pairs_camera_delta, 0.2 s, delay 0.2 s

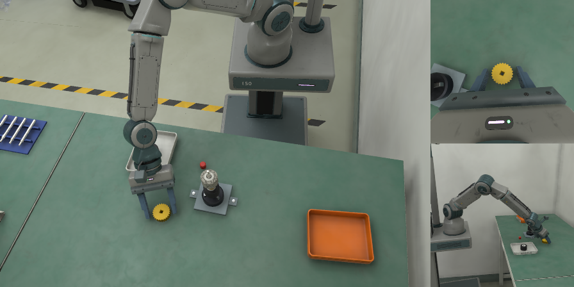R -147 181 950, 18 93 33, -98 19 -1, 62. Camera 1702, -8 -54 -84

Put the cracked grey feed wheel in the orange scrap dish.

position x=-1 y=-12 z=-18 rotation rx=+0.0 ry=+0.0 rz=+0.0
